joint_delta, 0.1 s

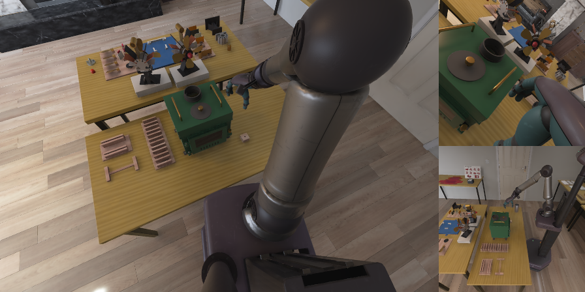R joints 4 18 -9 116 -118 -32 88, 502 1 315, 0 3 -100, 87 50 1, 76, tips 15 1 124, 24 92 125, 7 92 125, -10 40 66, -21 39 59. Torso joints 735. Base. Camera 5 145 881, 46 -7 -88, -14 -99 0

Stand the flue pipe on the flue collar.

R588521489509547514449501t500500500i500500500m500500500r500500500l500500500 B500500500
